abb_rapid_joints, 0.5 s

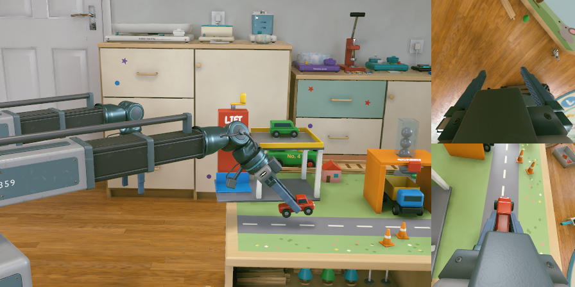R joints 7 114 114 -29 -58 46, 788 -363 557, 48 -48 -74, -70 -71 1, 29. L joints 0 99 104 0 -90 0, 654 167 495, 0 0 -100, 0 -100 0, 80. Torso joints 245. Camera -105 -1014 1012, 66 70 -26, 73 -69 1
T_ROB_R: MoveAbsJ [7.2,114.2,114.2,-29.3,-57.8,45.8], vmax, fine, tool0;
T_ROB_R: g_MoveTo 29.1;
T_ROB_L: MoveAbsJ [-0.3,99.1,104.1,0.0,-90.1,0.3], vmax, fine, tool0;
T_ROB_L: g_MoveTo 80.0;
Set_torso [245.0];

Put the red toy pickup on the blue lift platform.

T_ROB_R: MoveAbsJ [-4.1,94.6,94.5,-35.7,-61.4,56.0], vmax, fine, tool0;
T_ROB_R: g_MoveTo 22.4;
